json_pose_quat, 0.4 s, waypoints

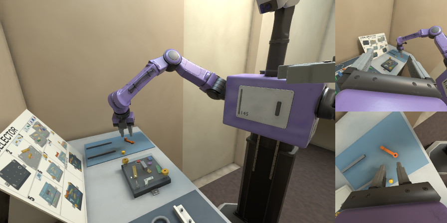R 512 -467 81, -21 -29 -93, -82 57 0, 32. L 446 145 402, 39 -92 -9, -92 -39 -3, 94. Base. Camera 822 230 429, -61 -73 -31, -76 65 -2
{"right": {"position": [0.512, -0.467, 0.081], "rotation": [0.162, 0.458, -0.870, 0.082], "gripper": 0.032}, "left": {"position": [0.446, 0.145, 0.402], "rotation": [0.363, 0.610, -0.417, 0.567], "gripper": 0.094}, "base": [0.000, 0.000, 0.000]}

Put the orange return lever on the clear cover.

{"right": {"position": [0.492, -0.497, 0.080], "rotation": [0.155, 0.687, -0.695, 0.150]}}
